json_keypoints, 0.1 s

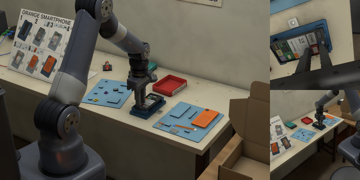R 505 93 48, 0 0 -100, -98 -20 0, 21. Camera -561 -1029 963, 59 64 -49, 72 -69 -4
{"arm": {"points": [504.5, 92.2, 168.0, 525.0, 96.6, 48.1, 484.7, 88.6, 47.9]}}

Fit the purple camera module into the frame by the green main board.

{"arm": {"points": [504.2, 92.8, 181.3, 524.9, 97.3, 61.4, 484.6, 89.3, 61.2]}}
